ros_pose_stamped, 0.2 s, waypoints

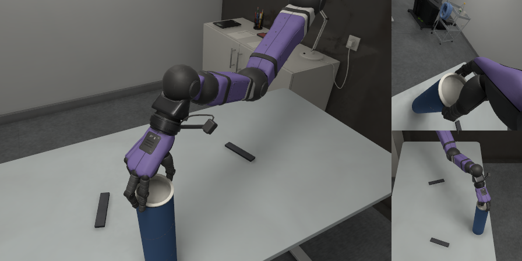R 676 323 328, 0 -2 -100, 90 43 0, 79, tips 14 -1 122, 24 93 122, 6 93 123, -8 29 64, -17 31 56. Base. Camera 802 747 807, -38 -71 -59, -89 46 1
pose: {position: {x: 0.6756, y: 0.3231, z: 0.3279}, orientation: {x: 0.533, y: 0.846, z: -0.006, w: 0.005}}
gripper: {position: 0.0793}
thumb: {thumb_x: 0.0143, thumb_y: -0.0013, thumb_z: 0.1221}
index: {index_x: 0.0242, index_y: 0.0928, index_z: 0.1222}
middle: {middle_x: 0.0058, middle_y: 0.0933, middle_z: 0.1227}
ring: {ring_x: -0.0080, ring_y: 0.0289, ring_z: 0.0642}
little: {little_x: -0.0168, little_y: 0.0308, little_z: 0.0562}
base: {forward: 0.0000, left: 0.0000, turn_left: 0.000}

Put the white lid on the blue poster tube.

pose: {position: {x: 0.6747, y: 0.3213, z: 0.3219}, orientation: {x: 0.562, y: 0.827, z: 0.006, w: -0.015}}
gripper: {position: 0.0634}
thumb: {thumb_x: 0.0173, thumb_y: 0.0107, thumb_z: 0.1231}
index: {index_x: 0.0233, index_y: 0.0848, index_z: 0.1236}
middle: {middle_x: 0.0057, middle_y: 0.0914, middle_z: 0.1228}
ring: {ring_x: -0.0083, ring_y: 0.0292, ring_z: 0.0625}
little: {little_x: -0.0161, little_y: 0.0308, little_z: 0.0570}
base: {forward: 0.0000, left: -0.0001, turn_left: 0.000}
